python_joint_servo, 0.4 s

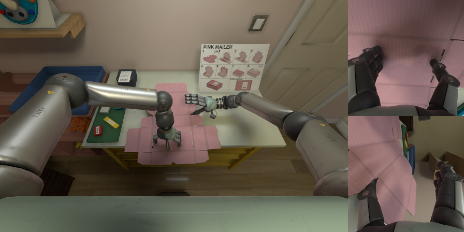R joints 58 32 -88 50 -28 64 33, 610 -88 99, -1 98 -19, -1 19 98, 126, tips 0 -78 144, 23 74 146, 0 74 146, -23 74 146. L joints 78 16 -108 97 -69 -15 82, 440 32 19, 1 -1 -100, -3 100 -1, 108, tips 0 65 144, 23 -61 147, 0 -61 146, -23 -62 146. Torso joints 795. Base. Head 0 55. Camera 124 -2 711, 57 0 -82, 0 -100 0
right.servo_j([1.015, 0.563, -1.531, 0.875, -0.484, 1.125, 0.572])
right.gripper.move(0.126)
right.move_thumb(0.000, -0.078, 0.144)
right.move_index(0.023, 0.074, 0.146)
right.move_middle(0.000, 0.074, 0.146)
right.move_ring(-0.023, 0.074, 0.146)
left.servo_j([1.361, 0.271, -1.886, 1.685, -1.206, -0.253, 1.425])
left.gripper.move(0.108)
left.move_thumb(0.000, 0.065, 0.144)
left.move_index(0.023, -0.061, 0.147)
left.move_middle(0.000, -0.061, 0.146)
left.move_ring(-0.023, -0.062, 0.146)
torso.move(0.795)
base.move(0.000, 0.000, 0.000)
head.move(-0.002, 0.960)

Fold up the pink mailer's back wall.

right.servo_j([1.014, 0.563, -1.526, 0.878, -0.488, 1.126, 0.579])
right.gripper.move(0.120)
right.move_thumb(0.000, -0.073, 0.146)
right.move_index(0.023, 0.073, 0.147)
right.move_middle(0.000, 0.073, 0.147)
right.move_ring(-0.023, 0.074, 0.147)
left.servo_j([1.348, 0.260, -1.894, 1.646, -1.202, -0.241, 1.409])
left.gripper.move(0.105)
left.move_thumb(0.000, 0.062, 0.145)
left.move_middle(0.000, -0.061, 0.147)
left.move_ring(-0.023, -0.060, 0.147)
torso.move(0.794)
head.move(-0.003, 0.960)
